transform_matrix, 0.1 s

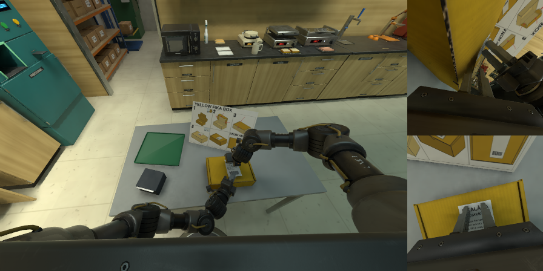R 521 -177 98, 35 3 -94, 7 -100 0, 26. L 426 -173 102, 79 -56 -26, 33 3 94, 15. Base. Camera 126 -2 812, 64 -1 -77, -2 -100 0
right matrix: 0.936 0.071 0.346 0.521 0.066 -0.997 0.026 -0.177 0.347 -0.001 -0.938 0.098; gripper: 0.026
left matrix: 0.519 0.332 0.788 0.426 0.830 0.025 -0.557 -0.173 -0.205 0.943 -0.262 0.102; gripper: 0.015
base: 0.000 0.000 0.000

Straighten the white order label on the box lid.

right matrix: 0.937 0.070 0.343 0.521 0.065 -0.998 0.026 -0.177 0.344 -0.002 -0.939 0.095
left matrix: 0.518 0.337 0.787 0.419 0.831 0.023 -0.556 -0.168 -0.205 0.941 -0.268 0.103
